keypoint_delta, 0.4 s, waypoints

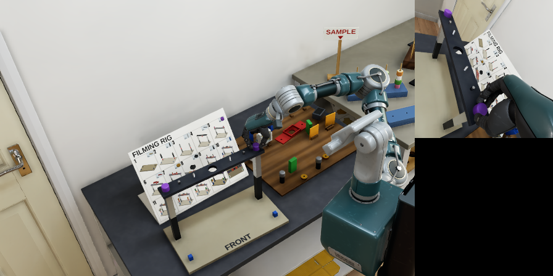R 57 1038 1189, -4 100 0, -96 -4 29, 16, tips 16 30 124, 24 61 126, 5 62 124, -10 43 56, -22 42 51. Base. Camera 2085, -7 64 77, 99 11 0

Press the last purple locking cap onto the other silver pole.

R499499500506500499497500502t500497501i500503500m500503500r500500500l500500500 B500500500
